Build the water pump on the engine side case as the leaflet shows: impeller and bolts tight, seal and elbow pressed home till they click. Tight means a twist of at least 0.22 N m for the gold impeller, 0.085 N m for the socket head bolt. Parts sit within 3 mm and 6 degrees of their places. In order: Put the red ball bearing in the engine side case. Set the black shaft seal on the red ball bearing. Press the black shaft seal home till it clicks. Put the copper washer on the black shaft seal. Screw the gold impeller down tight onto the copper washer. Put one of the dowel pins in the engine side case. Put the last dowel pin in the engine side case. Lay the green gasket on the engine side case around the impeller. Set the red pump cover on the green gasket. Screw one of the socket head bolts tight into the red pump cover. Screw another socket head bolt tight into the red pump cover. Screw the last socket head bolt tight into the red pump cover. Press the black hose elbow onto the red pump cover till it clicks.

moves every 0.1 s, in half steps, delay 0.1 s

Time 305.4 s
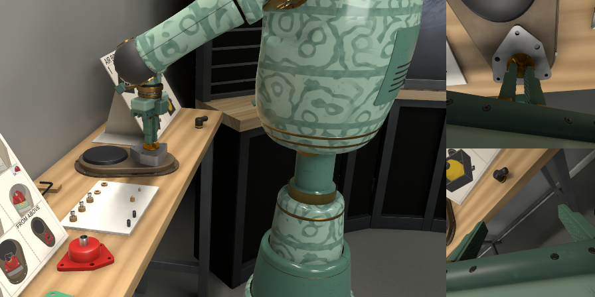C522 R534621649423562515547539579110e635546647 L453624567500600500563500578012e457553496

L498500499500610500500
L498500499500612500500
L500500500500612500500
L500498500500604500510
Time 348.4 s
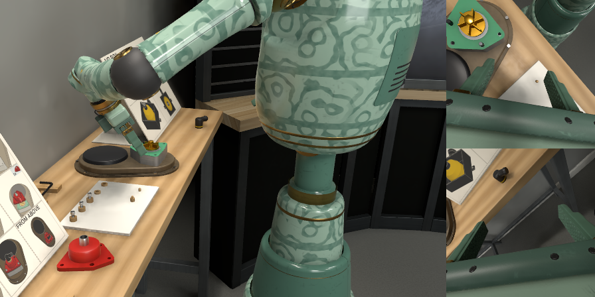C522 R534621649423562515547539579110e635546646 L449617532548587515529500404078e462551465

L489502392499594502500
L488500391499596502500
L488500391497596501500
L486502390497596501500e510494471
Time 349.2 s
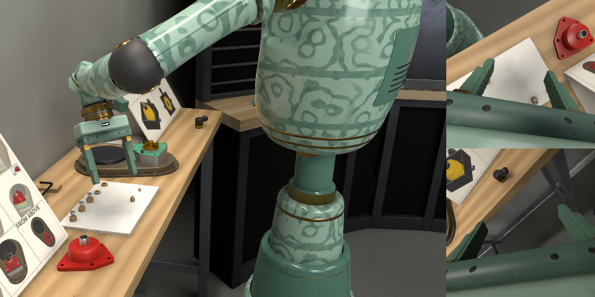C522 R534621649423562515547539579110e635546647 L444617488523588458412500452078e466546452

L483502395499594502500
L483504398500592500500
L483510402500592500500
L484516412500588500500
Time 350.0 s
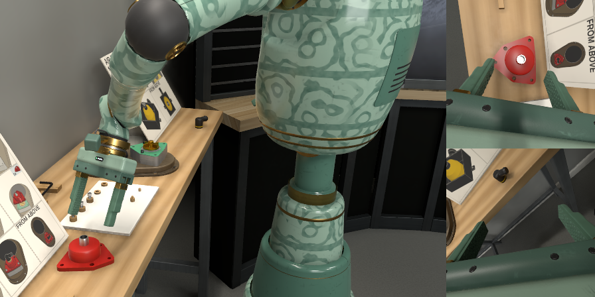C522 R534621649423562515547539579110e635546647 L439624458477588458411499546078e476528433

hold
L500498500
L498502499
L493518491
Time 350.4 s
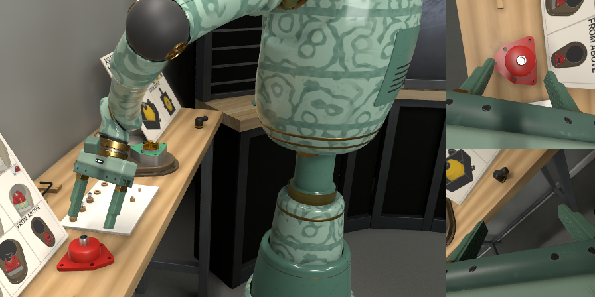C522 R534621649423562515547539579110e635546647 L439624458477588458411499546078e476528433

L491536483
L490546478
L490548478
L495540485
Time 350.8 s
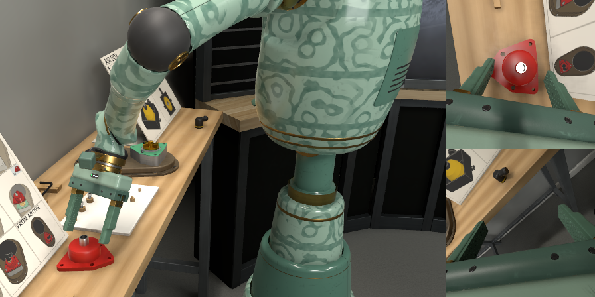C522 R534621649423562515547539579110e635546647 L437633454477588458411499546078e476533434

L497528494
hold
L500504500
hold
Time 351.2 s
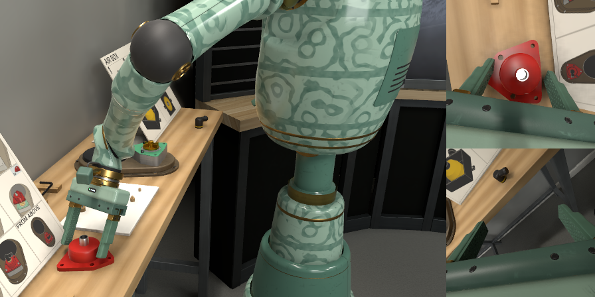C522 R534621649423562515547539579110e635546647 L436637453477588458411499546078e477536435

hold
L500498500500500500460
L500498500500500500460
L500500500500500500460
L500500500500500500490
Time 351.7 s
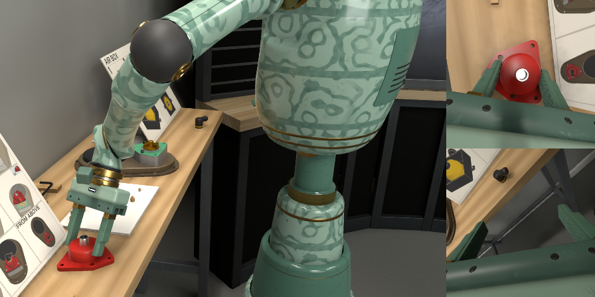C522 R534621649423562515547539579110e635546647 L436637453477588458411499546057e477536435

L500500500500500500490
L500500500500500500490
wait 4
L500468500500498500500
L502436501500490500500
L502410508500462500500
L506404522500432500500
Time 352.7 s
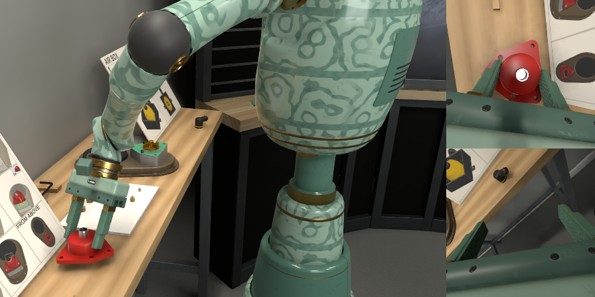C522 R534621649423562515547539579110e635546647 L437629453480588456409499541057e476529433

L507418551498416499500
L512440579499412497500
L512466598499412497500
L513484608500412500500
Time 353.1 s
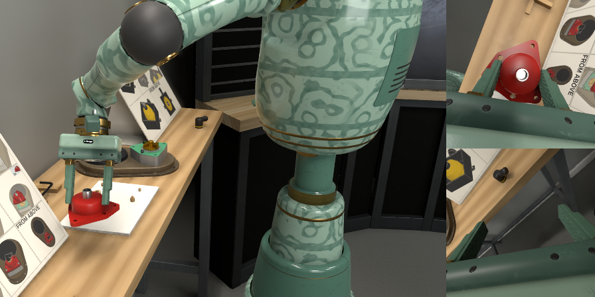C522 R534621649423562515547539579110e635546647 L438613465508588453402500483057e471535439

L513494612500412500500
L513498612500414500500
L513498612500412500500
L514498610500414500500
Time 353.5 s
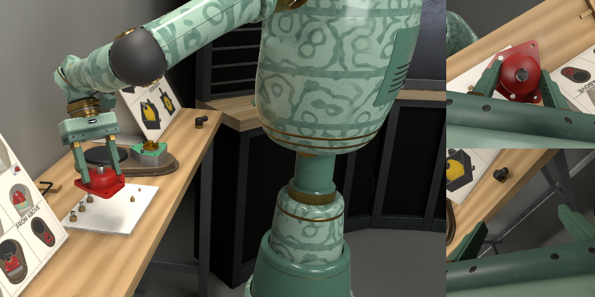C522 R534621649423562515547539579110e635546647 L441613488535588467431500428057e464543453

L513498612500412500500
L513498612500412500500
L511498611502412501500
L511500611502412501500
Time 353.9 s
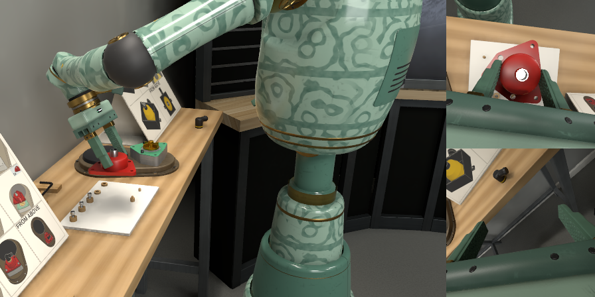C522 R534621649423562515547539579110e635546647 L443612512548588493488499401057e460546460

L511500611502414501500
L510500610502412501500
L509498612502412501500e513524505
L508500609502414501500
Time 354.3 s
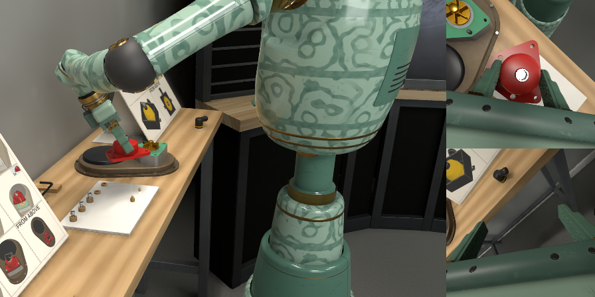C522 R534621649423562515547539579110e635546647 L445612535542588523549499413057e461550463

L508502605501416503500
L507504595502424504500
L507510571503448502500
L504514544502472501500
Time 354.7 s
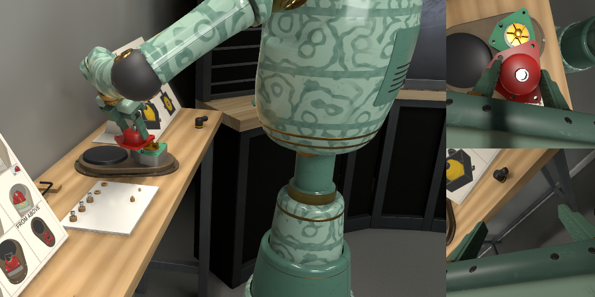C522 R534621649423562515547539579110e635546647 L446613556523588542588500452057e463555467

L502512520
hold
L500500500
hold
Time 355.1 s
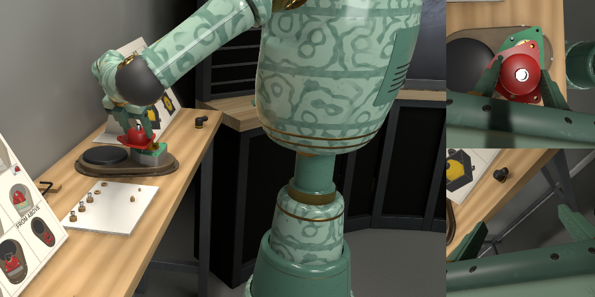C522 R534621649423562515547539579110e635546647 L447615560520588544591500459057e463556469

L502498504
L517502522502500501500
L534508541
L536520542
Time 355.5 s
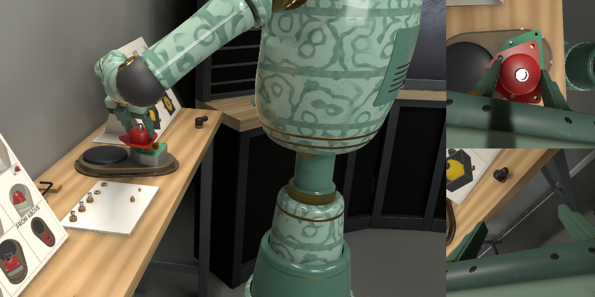C522 R534621649423562515547539579110e635546647 L450616564520587545591501459057e464558472

L526526531
L513518514
L504506505
hold
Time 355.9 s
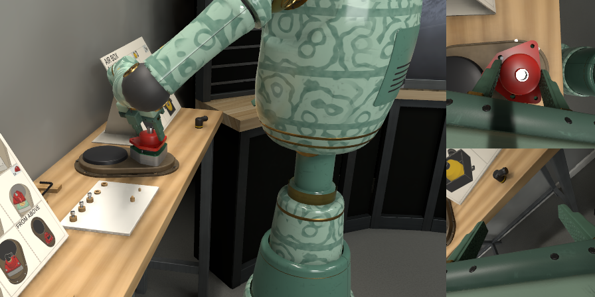C522 R534621649423562515547539579110e635546647 L453620569519587545591501459057e465561476

hold
hold
L501500498
L501504498
L501508498
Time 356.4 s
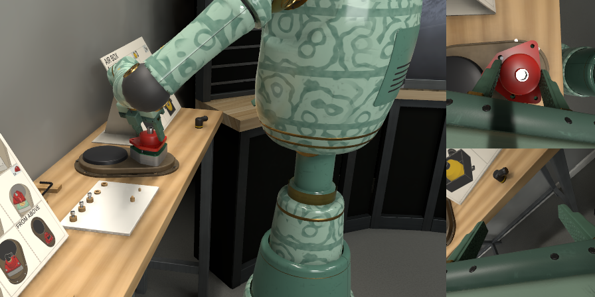C522 R534621649423562515547539579110e635546647 L454620568519587545591501459057e465561476

L500510500
L500510500
L501512498
L501514498
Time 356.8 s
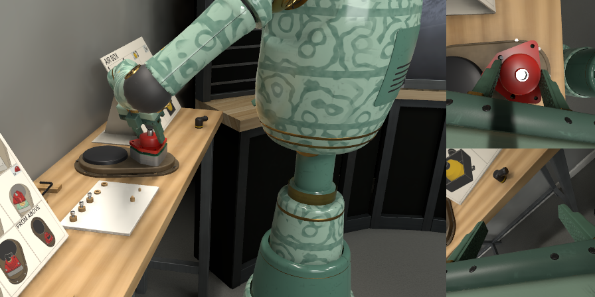C522 R534621649423562515547539579110e635546647 L454622568519587545591501459057e466562476

L500508500
hold
hold
L500502500500498500518
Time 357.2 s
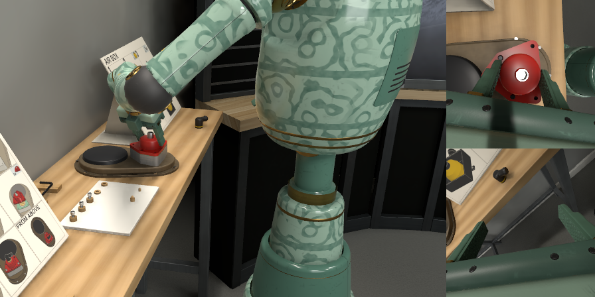C522 R534621649423562515547539579110e635546647 L454623569520587545591500459057e466562476

hold
hold
hold
L500490500
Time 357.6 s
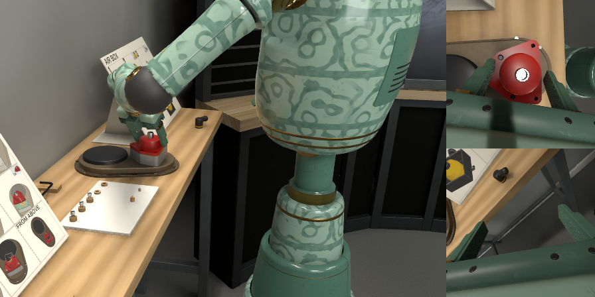C522 R534621649423562515547539579110e635546647 L454624569520587545591500459075e466563476

L499464497
L494444487496502502460
L480448456490510506460
L465468426483516509460
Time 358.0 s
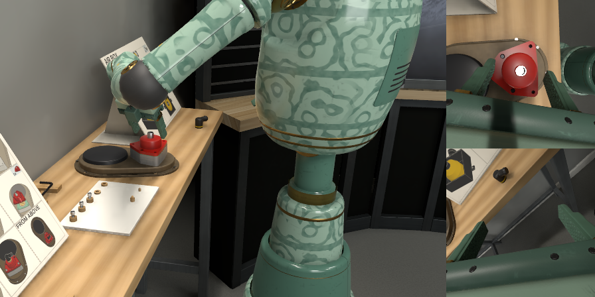C522 R534621649423562515547539579110e635546647 L452615565519589542590501457046e463558473

L457492408481518509476
L454508404481518509500
L454516404480518511500
L454520404479518513500
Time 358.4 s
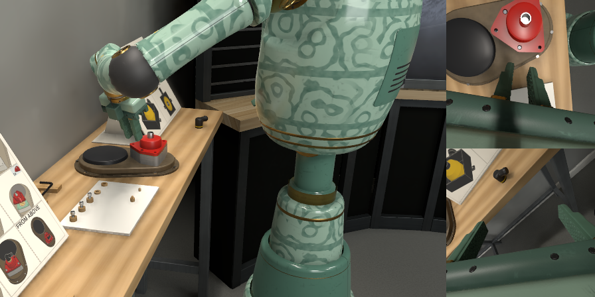C522 R534621649423562515547539579110e635546647 L443615545516595526584501446022e461550464

L454520404480518514500
L454520404481518512500
L454520404482518515500
L456522405482518515500
